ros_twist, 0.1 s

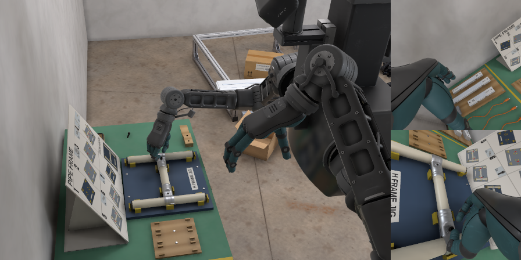R 429 -386 816, 0 -13 -99, 61 78 -10, 9, tips 17 30 106, 18 64 108, 7 43 74, -10 40 66. L 293 245 1296, 0 0 -100, -100 0 0, 96, tips 15 12 123, 21 -106 124, 4 -106 125, -13 -107 122. Base. Camera 544 908 1848, -15 -80 -58, -99 17 2

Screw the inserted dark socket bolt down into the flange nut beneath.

right_twist: {linear: {x: -0.001, y: 0.002, z: -0.006}, angular: {x: 0.12, y: 0.10, z: 1.31}}
right_gripper: {position: 0.009}
right_thumb: {thumb_x: 0.000, thumb_y: 0.000, thumb_z: 0.000}
right_index: {index_x: 0.000, index_y: 0.000, index_z: 0.000}
right_middle: {middle_x: 0.000, middle_y: 0.000, middle_z: 0.000}
right_ring: {ring_x: 0.000, ring_y: 0.000, ring_z: 0.000}
left_twist: {linear: {x: 0.000, y: 0.000, z: 0.000}, angular: {x: 0.00, y: 0.00, z: 0.00}}
left_gripper: {position: 0.096}
left_thumb: {thumb_x: 0.000, thumb_y: 0.000, thumb_z: 0.000}
left_index: {index_x: 0.000, index_y: 0.000, index_z: 0.000}
left_middle: {middle_x: 0.000, middle_y: 0.000, middle_z: 0.000}
left_ring: {ring_x: 0.000, ring_y: 0.000, ring_z: 0.000}
cmd_vel: {linear: {x: 0.000, y: 0.000}, angular: {z: 0.00}}
